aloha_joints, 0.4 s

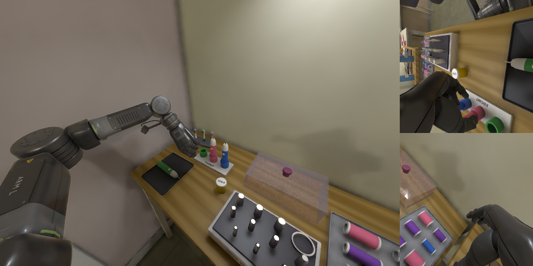R joints 63 82 -8 125 -92 101 -144, 380 -373 258, 0 0 -100, 100 0 0, 96, tips 15 -12 123, 21 106 124, 4 106 125, -13 107 122, -28 104 102. L joints 111 60 -97 89 125 -75 -123, 540 272 123, 54 -18 -82, 66 69 29, 22, tips 15 -21 124, 15 -72 125, 6 -43 74, -10 -40 66, -22 -39 59. Torso joints 179. Base. Head 24 25. Camera 163 38 500, 74 38 -55, 41 -91 -7
[1.939, 1.044, -1.693, 1.549, 2.182, -1.314, -2.144, 0.22, 0.015, -0.021, 0.124, 0.015, -0.072, 0.125, 0.006, -0.043, 0.074, -0.010, -0.040, 0.066, -0.022, -0.039, 0.059, 1.097, 1.433, -0.144, 2.175, -1.600, 1.762, -2.510, 1.00, 0.015, -0.012, 0.123, 0.021, 0.106, 0.124, 0.004, 0.106, 0.125, -0.013, 0.107, 0.122, -0.028, 0.104, 0.102, 0.179, 0.000, 0.000, 0.000, 0.426, 0.433]

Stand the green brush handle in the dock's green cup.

[2.035, 0.968, -1.781, 1.500, 2.081, -1.565, -2.199, 0.23, 0.016, -0.021, 0.124, 0.015, -0.072, 0.125, 0.006, -0.043, 0.074, -0.010, -0.040, 0.066, -0.021, -0.040, 0.059, 1.099, 1.432, -0.144, 2.175, -1.599, 1.764, -2.510, 1.00, 0.015, -0.012, 0.123, 0.021, 0.106, 0.124, 0.004, 0.106, 0.125, -0.013, 0.107, 0.122, -0.028, 0.104, 0.102, 0.179, 0.000, 0.000, 0.000, 0.426, 0.433]
